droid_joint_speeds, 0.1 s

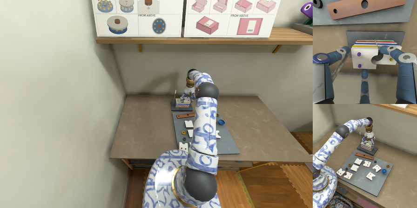R joints 13 58 9 57 -11 66 -64, 664 -107 110, -1 -5 -100, 49 87 -5, 75, tips 0 -47 147, 42 23 146, -37 21 146. Torso joints 575. Base. Camera 19 152 776, 66 1 -75, 1 -100 0

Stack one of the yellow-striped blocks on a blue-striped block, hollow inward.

[-0.04, -0.24, 0.02, -0.11, 0.03, 0.35, 0.01, 0.46, 0.000, 0.000, 0.000, 0.000, 0.000, 0.000, -0.017, 0.017, 0.000, 0.000, 0.000, 0.000, 0.00]
